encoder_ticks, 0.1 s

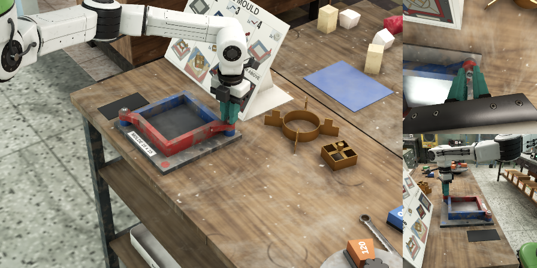R joints -31 74 93 65 -77 -80 126, 901 -58 73, 0 1 -100, 32 -95 -1, 16. Torso joints 527. Base. Camera 30 -1167 1164, 44 63 -63, 81 -58 -1
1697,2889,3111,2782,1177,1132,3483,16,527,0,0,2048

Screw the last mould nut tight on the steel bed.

1698,2897,3126,2782,1164,1143,3724,26,527,0,0,2048
